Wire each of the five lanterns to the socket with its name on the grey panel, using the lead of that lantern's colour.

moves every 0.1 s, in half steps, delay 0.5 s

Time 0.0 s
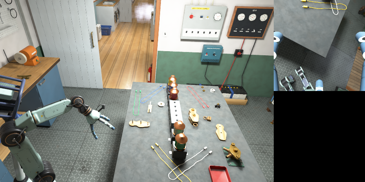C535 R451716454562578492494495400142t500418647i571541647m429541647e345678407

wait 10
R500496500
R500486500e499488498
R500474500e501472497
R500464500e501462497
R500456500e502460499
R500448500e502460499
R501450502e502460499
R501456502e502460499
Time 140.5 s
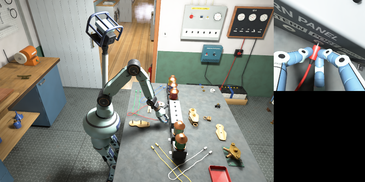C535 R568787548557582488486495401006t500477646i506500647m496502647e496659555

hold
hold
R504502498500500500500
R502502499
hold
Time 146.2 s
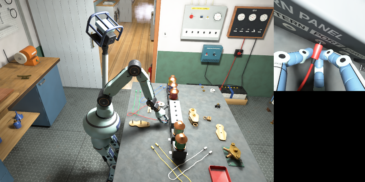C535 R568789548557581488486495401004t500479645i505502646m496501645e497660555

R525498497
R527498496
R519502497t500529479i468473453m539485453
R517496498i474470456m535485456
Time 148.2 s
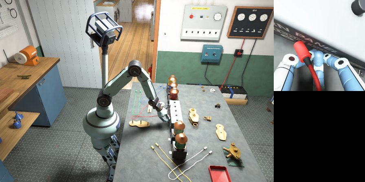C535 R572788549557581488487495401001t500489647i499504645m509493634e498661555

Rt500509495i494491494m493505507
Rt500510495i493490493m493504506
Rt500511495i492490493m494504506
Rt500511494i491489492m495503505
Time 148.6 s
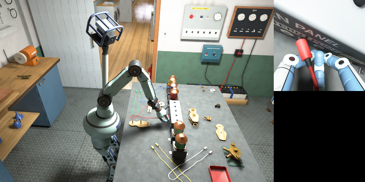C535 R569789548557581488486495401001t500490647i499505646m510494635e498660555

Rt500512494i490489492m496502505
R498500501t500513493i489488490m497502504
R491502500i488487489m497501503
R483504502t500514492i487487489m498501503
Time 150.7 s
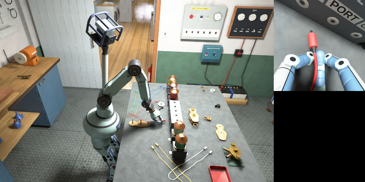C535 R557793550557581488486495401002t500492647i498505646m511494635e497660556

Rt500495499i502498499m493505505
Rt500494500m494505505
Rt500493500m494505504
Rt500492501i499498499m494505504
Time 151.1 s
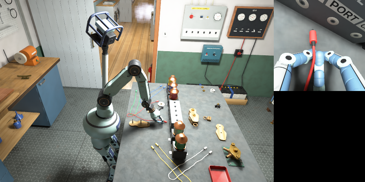C535 R557793550557581488486495401006t500485647i505506647m508495637e497660556

Rt500492500m495504502
Rt500491500m495504502
Rt500496500m496504502
hold
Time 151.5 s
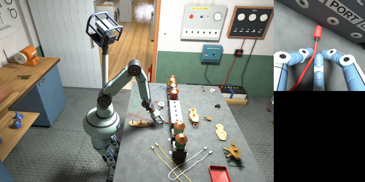C535 R557793550557581488486495401007t500478646i509507648m500498642e497660556

hold
hold
Rm499500500
hold
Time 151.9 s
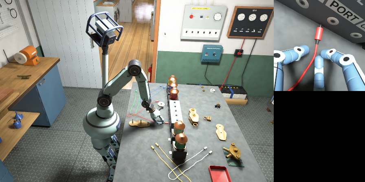C535 R557793550557581488486495401017t500468646i509506647m494503645e497660556

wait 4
R506496499500492500500
R511490499501484502500
R515486499499476503500
R515486499499472503500
R513486498499476503500
R510490497499484503500
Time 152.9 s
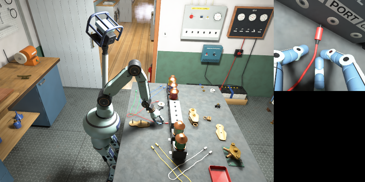C535 R557793550557581488486495401018t500468646i509505647m492505647e497660556

R504496500
hold
hold
R520504499
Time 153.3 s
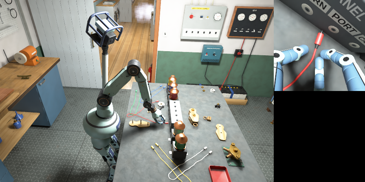C535 R560791550557582497503495400018t500468646i509505647m491505647e495658553

R537510497
R537518497
R526524498
R513524500
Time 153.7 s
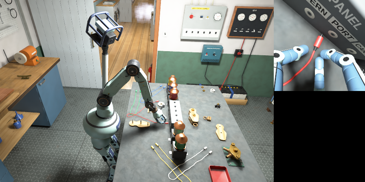C535 R561789550556583501510494401018t500468646i509505647m491505647e494658552

R504522500
R500512500
hold
Rt500500501m497501502
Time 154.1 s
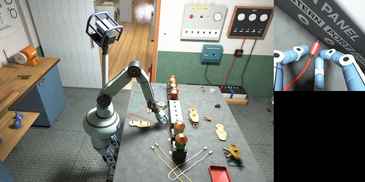C535 R567792550556583501510494401018t500468646i509505647m491505647e498661551

Rm496501502
Rt500504501i495497500m503498501
R499508498t500505500
R499512498t500505500m503497500
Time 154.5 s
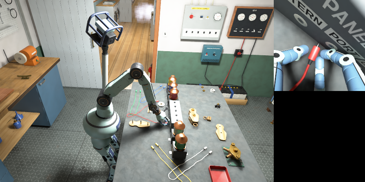C535 R569795550556583501510494401017t500468646i509505647m493505646e501664551

Rt500506500
hold
R500516496498500501500t500506500
R500518496t500506499
Rt500506500
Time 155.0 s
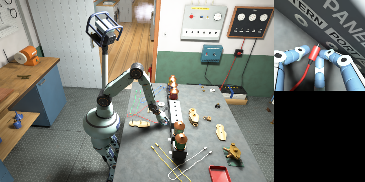C535 R569795550556583501510495401014t500470647i507504648m494504647e501664551

R500518496
Rt500501500
Rt500511495i483492489m513492491
Rt500521490i472485478m525485480
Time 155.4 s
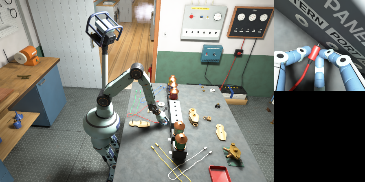C535 R569795550557582502510496401011t500474647i508503648m495503647e502664551

Rt500528485i465481467m532482469
Rm531482470
R498514496t500525488i466483470m530483472
R491506495t500523489i468484472m528484475
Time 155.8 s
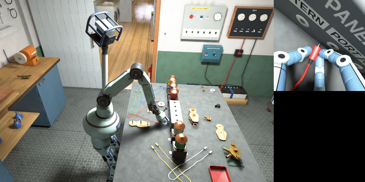C535 R569795551557582502510496401010t500475647i508503648m495503647e502664551

R482498495t500521490i469485474m527484476
R476488496498504501500t500520491i470485475m526484477
R475478499498512501500t500518493i473487479m523486481
R479478502497522499500t500513495i478490484m518489486
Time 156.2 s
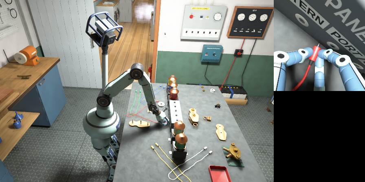C535 R569796551557582502510496401005t500478645i506501647m497502646e502665551

R484484504499528498500i478490485
R485482501500526500500
R486480498500520500500m518489486
R497482495m518489487
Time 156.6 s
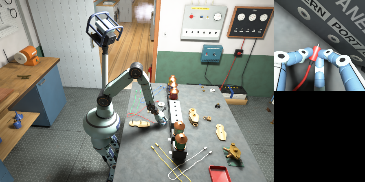C535 R565794550556583500507495400006t500478645i506501647m497502646e500663551

R510488493500504500500
hold
R504498498
R500500500
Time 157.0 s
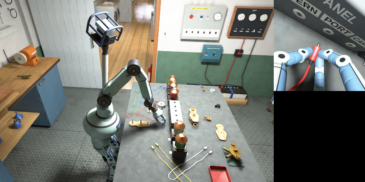C535 R561790550556582489489495401006t500477646i506501647m496502646e496659555

hold
R502500499500498500500m519489486
R511500499500496500500
R520502499500494500500t500514494
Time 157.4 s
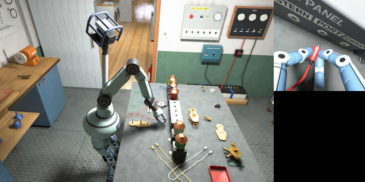C535 R562787549556582487486495401006t500477646i506502647m496502646e494657555

R521502498498494501500i478489484
R519500497498496501500
R513500500
R511500499
R509500500
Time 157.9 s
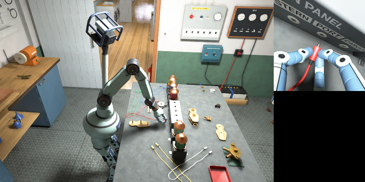C535 R564787549556582488488494401006t500477646i506502647m496502646e494657555

R506500499
R504500500t500515493i477489483m520488484
Rt500517492i474487480m523487482
Rt500519491i472486478m525486479
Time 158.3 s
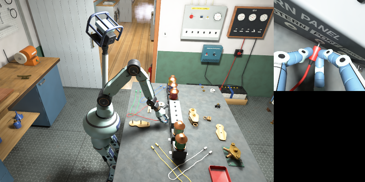C535 R568788548556582489490494401006t500478646i506502647m496502646e495658555

Rt500520490i471485476m526485478
hold
hold
R506500499
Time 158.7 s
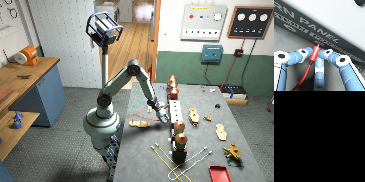C535 R568788548556582489490494401006t500478645i506501647m496502646e496659555

R511500499
R513500498
R513500498
hold
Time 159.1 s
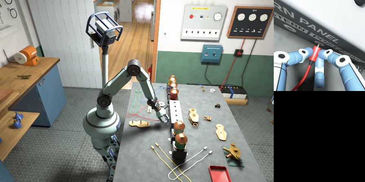C535 R568788548556582489490494401006t500478645i506501647m496502646e496659555

Rt500519491
R506502499
R502502499
hold
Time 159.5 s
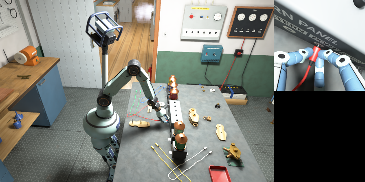C535 R569787548556582489490494401005t500478645i505502647m496502646e496659555

R500502500
hold
Rt500517492i474487480m523486481
R500500500t500513495i478489485m519489486
hold
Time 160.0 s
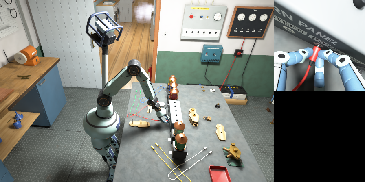C535 R569787548556582489490494401005t500478645i506501647m496502646e496659555

Rt500495500i495499496m503498497
Rt500490499i505505500m494503500
Rt500491498
Rt500493498i503504500
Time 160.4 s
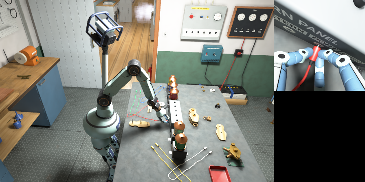C535 R569788548556582489490494401006t500478645i506501647m496503646e496659555

Rt500499501
Rt500502502
hold
Rt500502501
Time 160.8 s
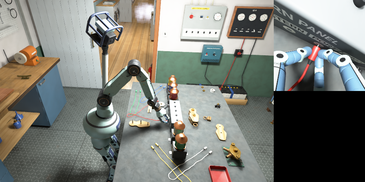C535 R569788548556582489490494401011t500473645i507502647m494502646e496659555

hold
Rt500500501
hold
hold
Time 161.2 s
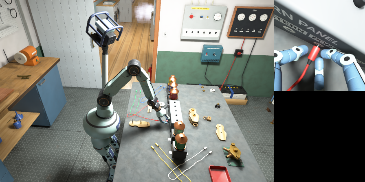C535 R569788548556582489490494401020t500468645i510506647m490505646e496659555

hold
R492502502503504496500
R482504504504510496500
R479504506504514496500
R479504508505516493500
R480506510505514493500
R482504509502512495500
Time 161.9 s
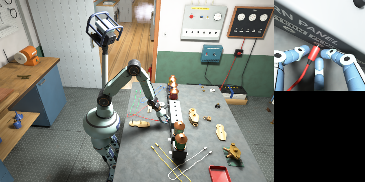C535 R569788548556582489490494401019t500470647i510506647m490505646e496659555

R489502505501508497500
hold
hold
hold
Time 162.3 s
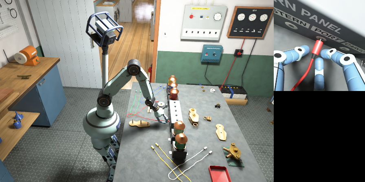C535 R565788549558580487480498402019t500470647i510506647m490505646e496659556

Rt500506500i495497500m504498500
hold
Rt500506500m504498500
Rt500506500i496498500m505498500
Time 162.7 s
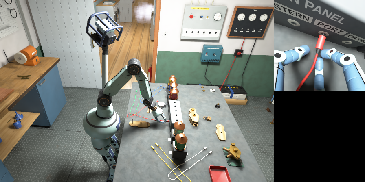C535 R563789551560579485475500403019t500470647i510506647m490505646e496659558

Rt500506500m504498500
Rt500506500i494497499m506497500
Rt500506500m507497499
Rt500506500i494497498
Rt500504500i495499498
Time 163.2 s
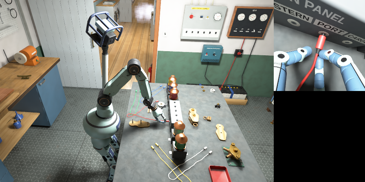C535 R563789551560579485475500403011t500476647i507504647m492504647e496659558

Rt500507497i486494493m513494493
Rt500513493i479489486m521489486
R501498497t500518490i474485480m527486480
R500498496
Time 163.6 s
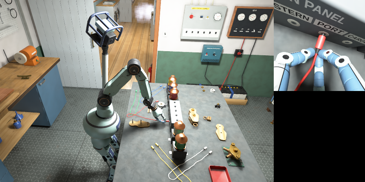C535 R563789551560579485475500403004t500482647i506502649m494502649e496659558

R503498496m526487481
R507498496
R510498497i474487481
R514498497
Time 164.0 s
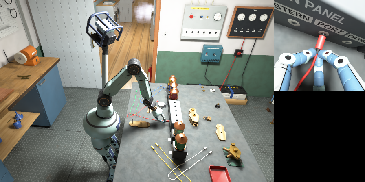C535 R563789551560579485475500403002t500484647i505502649m495502649e496659558

R517498498
R519500497
R523500497
R525500497
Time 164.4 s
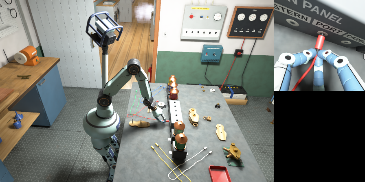C535 R563789550559579485475500403001t500485647i505501649m495500649e495659557

R528498497
R525502497
hold
hold
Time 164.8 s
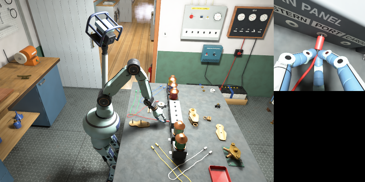C535 R563788550559579485475500403001t500485647i505502649m495500649e496659557

R516500496
R510500497
R504502498
R502502499
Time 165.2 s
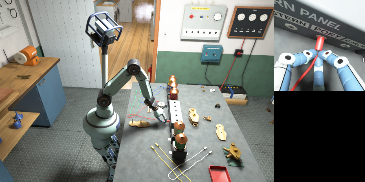C535 R565788550559580485475500403000t500486646i504502649m494501649e496659557

R502502499
hold
hold
hold
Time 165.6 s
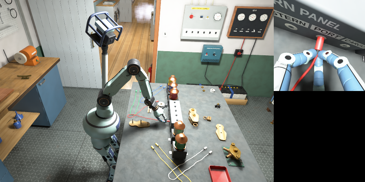C535 R565788550559579485475500403000t500486646i504502649m495501649e496659557

Rt500495498i504503500m497504500
hold
Rt500494498
Rt500494499i504503500m496504500
Rt500490501i502501499
